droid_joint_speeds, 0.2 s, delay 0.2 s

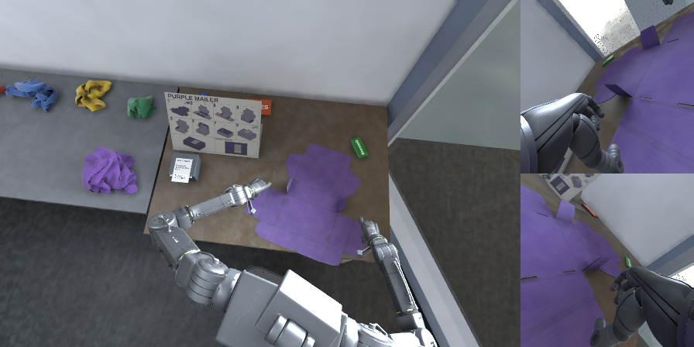R joints 9 48 -36 101 38 -37 8, 476 -224 76, 10 5 -99, 88 46 11, 31, tips 13 9 91, 13 69 91, 5 37 63, -8 34 56, -18 33 50. L joints 21 55 -54 102 32 -31 25, 476 222 76, 10 -5 -99, -88 45 -11, 31, tips 13 -9 91, 13 -69 91, 5 -37 62, -8 -34 56, -18 -33 50. Torso joints 841. Base. Camera 106 72 1374, 32 14 -94, 37 -93 -1

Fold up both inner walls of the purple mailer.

[0.10, -0.17, -0.23, -0.50, 0.19, 0.35, -0.32, 0.61, 0.000, 0.000, 0.000, 0.000, 0.000, 0.000, 0.000, 0.000, 0.000, 0.000, 0.000, 0.000, 0.000, 0.000, 0.000, 0.02, -0.25, -0.15, -0.53, 0.04, 0.33, -0.19, 0.61, 0.000, 0.000, 0.000, 0.000, 0.000, 0.000, 0.000, 0.000, 0.000, 0.000, 0.000, 0.000, 0.000, 0.000, 0.000, 0.000, 0.000, 0.000, 0.00]
